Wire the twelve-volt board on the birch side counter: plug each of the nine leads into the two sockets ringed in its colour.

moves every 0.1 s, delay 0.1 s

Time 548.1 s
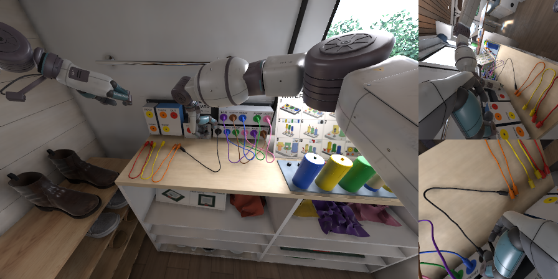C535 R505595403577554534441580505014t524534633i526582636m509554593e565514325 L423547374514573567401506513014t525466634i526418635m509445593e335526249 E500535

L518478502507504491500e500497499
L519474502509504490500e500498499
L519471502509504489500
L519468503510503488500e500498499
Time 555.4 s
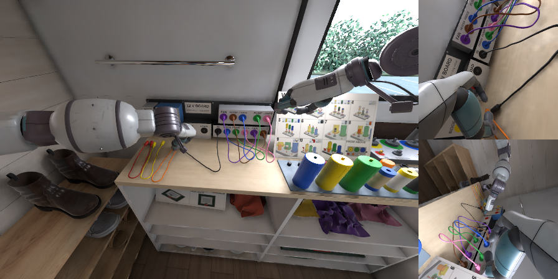C535 R571550361506577564400500509014t524534633i526582636m509554593e667527245 L467607386462588530439500421014t525466634i526418635m509445593e369538300 E500535

hold
hold
L500502500498501498500
L500504500496501495500
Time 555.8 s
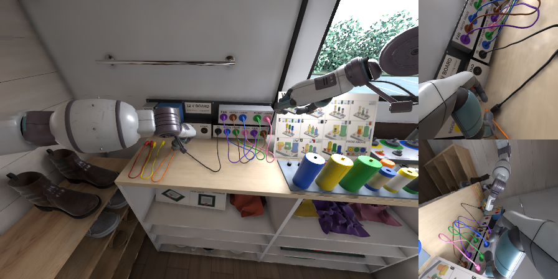C535 R571550361506577564400500509014t524534633i526582636m509554593e667527245 L467607386462588530439500421014t525466634i526418635m509445593e369538299 E500535

L499508500493500491500
L498511500490500488500
L498511501490501487500
L499510501491501488500
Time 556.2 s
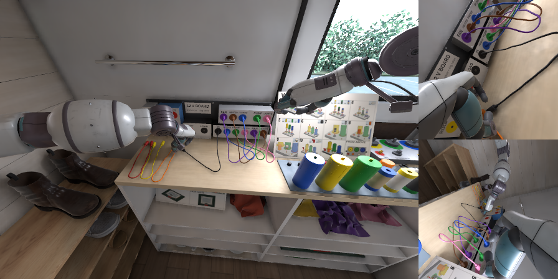C535 R571550361506577564400500509014t524534633i526582636m509554593e667527245 L467610385472593521438499421014t525466634i526418635m509445593e367540298 E500535

L499511500494500491500e495504495
L499511500496500494500
L499510500497500496500
L500509500
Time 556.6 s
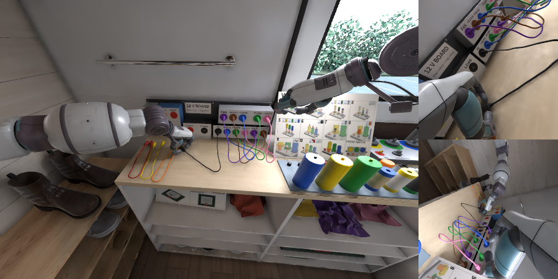C535 R571550361506577564400500509014t524534633i526582636m509554593e667527245 L468615385484598512438500422014t525466634i526418635m509445593e365542296 E500535

L500508500498500499500
L500508499499500500500t500499500i500501501
Lt499496500i500504501
L500508499
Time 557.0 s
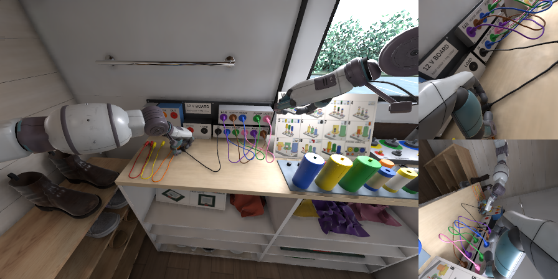C535 R571550361506577564400500509014t524534633i526582636m509554593e667527245 L468616386487599510438500422014t524466633i526418634m509445593e364543296 E500535

R500500501
Lt500498500i500503501
Li500503501
hold
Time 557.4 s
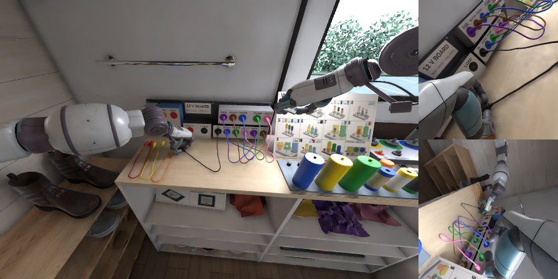C535 R571550361506577564400500509014t524534633i526582636m509554593e667527245 L468616386487599511438500422007t523462633i526422634m509445593e364544296 E500535

Lt501498501i500503502
Lt501497501i500503502
hold
Lt500497500i500503501
Lt500497500i500503501
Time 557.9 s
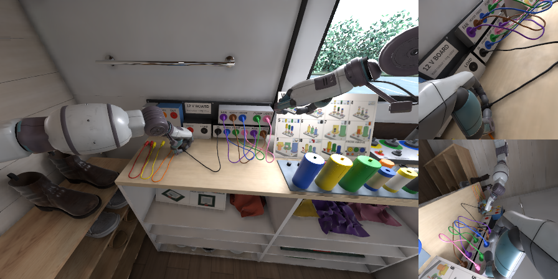C535 R571550361506577564400500509014t524534633i526582636m509554593e667527245 L468616385487599511438500422003t524459633i527426634m509445593e364544296 E500535

Lt501501500i500499501
Lt501499499i500501500m500500498
Lt501497498i500503499m500501496
hold
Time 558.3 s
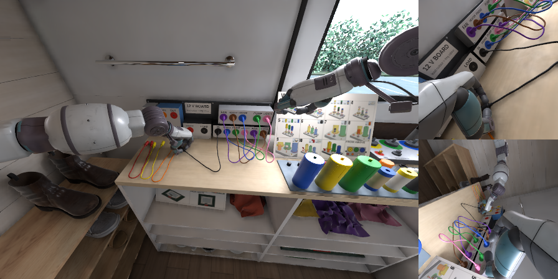C535 R571550361506577564400500509014t524534633i526582636m509554593e667527245 L468616385487599511438500422002t524458632i527426634m509445592e364544296 E500535

Lt501496499m500500496
Lm500500496
Lm500500496
Li500504500m500500496
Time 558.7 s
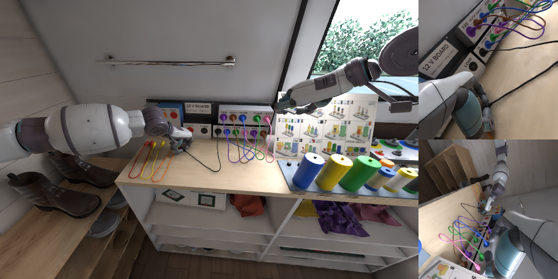C535 R571550361506577564400500509014t524534633i526582636m509554593e667527245 L468616385487599511438500422001t524457632i527426633m509446586e364544296 E500535

Lm500500496
L499507499500500502500t500497499m500500496
L500507498504500507500
L500506498508500512500m500499497
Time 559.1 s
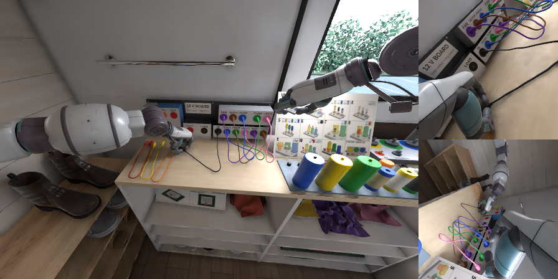C535 R571550361506577564400500509014t524534633i526582636m509554593e667527245 L468616386487599511438500422001t524457632i527427633m509446582e365544296 E500535

L500506498510500515500
L500506498511500515500
L499506499511500516500e511499510
L499507499511500516500e512497511
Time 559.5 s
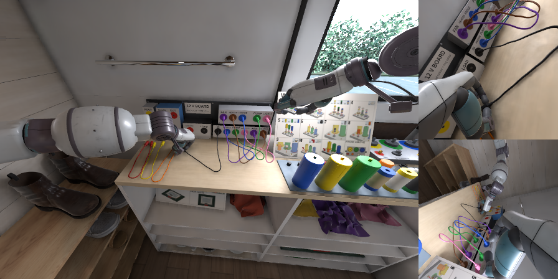C535 R571550361506577564400500509014t524534633i526582636m509554593e667527245 L468615386471593524438500422001t524457632i527427633m509445579e367543298 E500535

L499507499511500516500
L499507499511500516500
L499507500511500516500
L499506500510499515500
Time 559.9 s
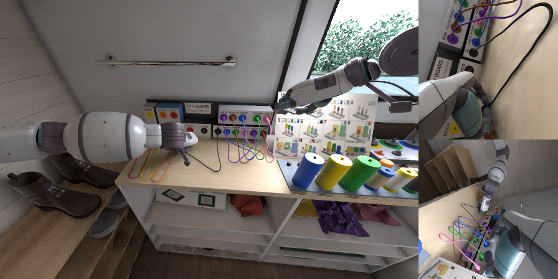C535 R571550361506577564400500509014t524534633i526582636m509554593e667527245 L467615386453580538438500422001t524457632i527427633m509445579e372542303 E500535

L498506500507499510500
hold
hold
hold
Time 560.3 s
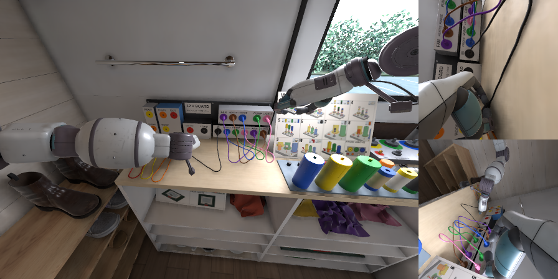C535 R571550361506577564400500509014t524534633i526582636m509554593e667527245 L467614386444569545438500422001t524458632i527427633m509445579e376543306 E500535

L497500501t501494498i500504500
L498494501499500501500t502488495i502510497m500500501
L501489503499503500500t503483492i503514493e497490498
L506485503499507499500t502487494i502511494m500499500e494486496
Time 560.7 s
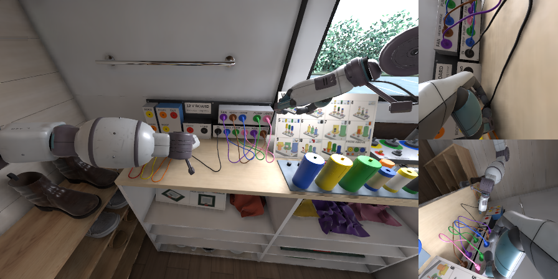C535 R571550361506577564400500509014t524534633i526582636m509554593e667527245 L467613386443569545438499422001t524457632i527427634m509445579e376542305 E500535

L510488504497512497500t502490496i501509496m500499498
L513492506496515496500t501493497i500507497
L514495508495517496500t502491497i501508497m500500499
L514495508495518496500t502489495i502510495
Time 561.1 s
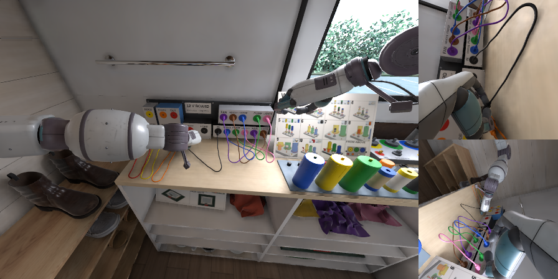C535 R571550361506577564400500509014t524534633i526582636m509554593e667527245 L471609388452572550427499432001t524457633i527427635m509444578e373539303 E500535

L514495508494518495500t502488494i502512494
L515495508494518495500t503486493i503513493e496487496
L515495509494518496500t503484492i503515492e500483499
L516495509494518497500t503482491i503517491e504482502
